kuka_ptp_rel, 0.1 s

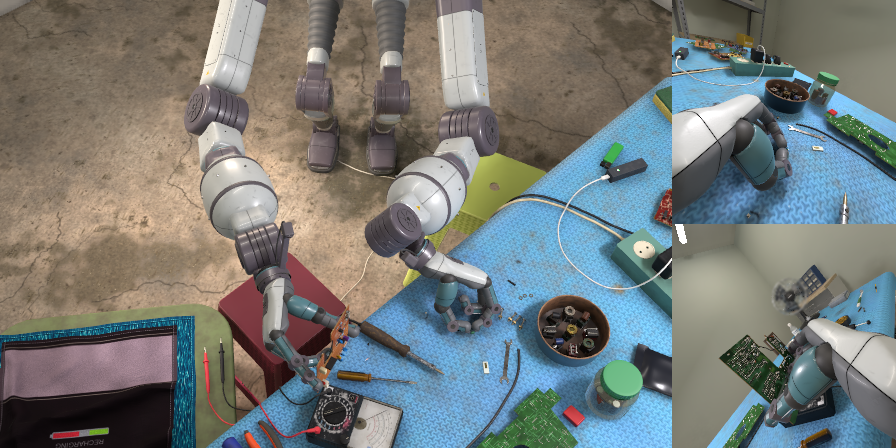R joints 101 13 -37 59 42 -19 74, 1160 3 141, 47 86 -19, 88 -45 15, 72, tips 20 -7 154, 22 120 155, 7 51 138. L joints 93 10 -31 72 -27 -103 130, 1028 268 6, 69 23 -69, 30 -95 -2, 0, tips 24 -45 134, 28 -66 136, 9 -55 85. Torso joints 168. Camera 1746 44 1397, -56 -3 -83, -6 100 0

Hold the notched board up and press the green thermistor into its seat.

R: GRIP(56.4)
